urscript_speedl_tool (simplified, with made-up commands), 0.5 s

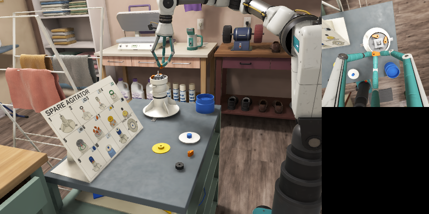R -10 313 1220, -12 99 10, 87 6 48, 15, tips 0 -18 199, 19 11 199, -1 1 198. Base. Camera 586, -3 41 91, 100 7 0

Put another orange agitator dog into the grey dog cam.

speedl(in_tool([0.007, 0.024, 0.063, -0.01, 0.00, 0.02]), a=5)
rq_move(255)
set_thumb([0.000, 0.000, 0.000])
set_index([0.000, 0.000, 0.000])
set_middle([0.000, 0.000, 0.000])
set_base([0.000, 0.000, 0.000])
